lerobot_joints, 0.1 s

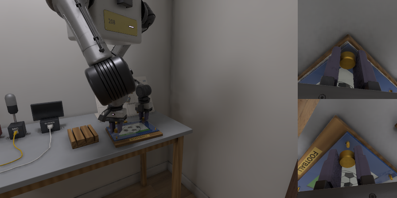R joints 43 9 -137 115 23 -77 -156, 65 -50 71, 0 0 -100, -92 -38 0, 24. L joints -51 2 -5 117 -3 -66 102, 48 213 41, -1 0 -100, 100 10 -1, 24. Torso joints 655. Base. Camera 567 -555 398, -51 82 -25, 85 53 0
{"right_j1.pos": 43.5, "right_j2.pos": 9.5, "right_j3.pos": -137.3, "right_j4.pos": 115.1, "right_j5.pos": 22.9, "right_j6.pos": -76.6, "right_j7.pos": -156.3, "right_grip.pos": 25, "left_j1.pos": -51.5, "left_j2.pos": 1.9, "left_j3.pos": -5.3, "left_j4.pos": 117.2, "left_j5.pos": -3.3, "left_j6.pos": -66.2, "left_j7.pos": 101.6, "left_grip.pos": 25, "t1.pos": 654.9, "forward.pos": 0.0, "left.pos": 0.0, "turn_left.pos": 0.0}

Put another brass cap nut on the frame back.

{"right_j1.pos": 43.4, "right_j2.pos": 9.2, "right_j3.pos": -137.6, "right_j4.pos": 114.7, "right_j5.pos": 22.8, "right_j6.pos": -76.3, "right_j7.pos": -156.7, "right_grip.pos": 0, "left_j1.pos": -51.5, "left_j2.pos": 1.9, "left_j3.pos": -5.3, "left_j4.pos": 117.2, "left_j5.pos": -3.4, "left_j6.pos": -66.2, "left_j7.pos": 101.7, "left_grip.pos": 0, "t1.pos": 654.9, "forward.pos": -0.2, "left.pos": -0.2, "turn_left.pos": 0.0}
